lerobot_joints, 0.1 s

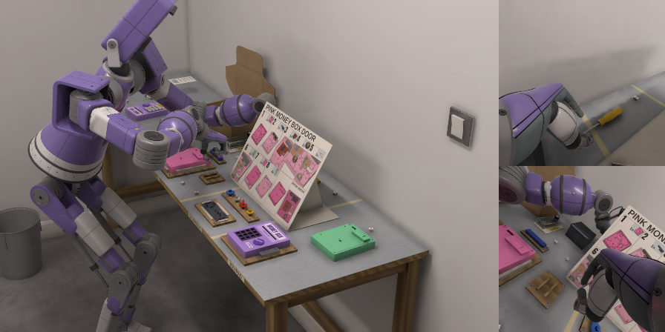R joints 111 33 -94 129 47 -59 51, 401 58 102, 4 6 -100, 57 82 7, 1, tips 18 35 106, 19 59 108, 6 44 74, -10 41 66. L joints 59 31 -9 90 35 -67 50, 646 263 63, 23 -51 -83, -87 -48 5, 21, tips 15 -22 124, 15 -72 125, 6 -43 75, -10 -40 66. Torso joints 375. Base. Camera 1107 -1972 1122, -25 86 -44, 96 27 0
{"right_j1.pos": 110.6, "right_j2.pos": 32.7, "right_j3.pos": -94.3, "right_j4.pos": 128.6, "right_j5.pos": 46.9, "right_j6.pos": -58.6, "right_j7.pos": 51.1, "right_grip.pos": 1, "right_thumb_x.pos": 17.6, "right_thumb_y.pos": 35.1, "right_thumb_z.pos": 106.5, "right_index_x.pos": 18.7, "right_index_y.pos": 59.1, "right_index_z.pos": 107.9, "right_middle_x.pos": 6.4, "right_middle_y.pos": 43.8, "right_middle_z.pos": 73.7, "right_ring_x.pos": -9.7, "right_ring_y.pos": 40.7, "right_ring_z.pos": 66.0, "left_j1.pos": 58.5, "left_j2.pos": 30.6, "left_j3.pos": -9.4, "left_j4.pos": 90.0, "left_j5.pos": 34.8, "left_j6.pos": -66.9, "left_j7.pos": 50.2, "left_grip.pos": 22, "left_thumb_x.pos": 15.4, "left_thumb_y.pos": -21.8, "left_thumb_z.pos": 124.5, "left_index_x.pos": 14.9, "left_index_y.pos": -72.3, "left_index_z.pos": 125.4, "left_middle_x.pos": 6.2, "left_middle_y.pos": -43.4, "left_middle_z.pos": 74.5, "left_ring_x.pos": -9.9, "left_ring_y.pos": -40.1, "left_ring_z.pos": 65.9, "t1.pos": 374.7, "forward.pos": 0.0, "left.pos": 0.0, "turn_left.pos": 0.0}

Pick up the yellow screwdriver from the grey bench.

{"right_j1.pos": 110.6, "right_j2.pos": 32.7, "right_j3.pos": -94.3, "right_j4.pos": 128.6, "right_j5.pos": 46.9, "right_j6.pos": -58.6, "right_j7.pos": 51.1, "right_grip.pos": 2, "right_thumb_x.pos": 17.5, "right_thumb_y.pos": 35.2, "right_thumb_z.pos": 106.5, "right_index_x.pos": 18.6, "right_index_y.pos": 59.1, "right_index_z.pos": 107.9, "right_middle_x.pos": 6.4, "right_middle_y.pos": 43.9, "right_middle_z.pos": 73.9, "right_ring_x.pos": -9.7, "right_ring_y.pos": 40.7, "right_ring_z.pos": 66.1, "left_j1.pos": 59.6, "left_j2.pos": 28.4, "left_j3.pos": -10.9, "left_j4.pos": 87.3, "left_j5.pos": 32.7, "left_j6.pos": -65.1, "left_j7.pos": 50.4, "left_grip.pos": 21, "left_thumb_x.pos": 15.4, "left_thumb_y.pos": -21.9, "left_thumb_z.pos": 124.5, "left_index_x.pos": 14.6, "left_index_y.pos": -72.1, "left_index_z.pos": 125.4, "left_middle_x.pos": 6.1, "left_middle_y.pos": -44.3, "left_middle_z.pos": 73.9, "left_ring_x.pos": -9.7, "left_ring_y.pos": -40.6, "left_ring_z.pos": 65.6, "t1.pos": 374.7, "forward.pos": 0.0, "left.pos": -0.1, "turn_left.pos": 0.0}
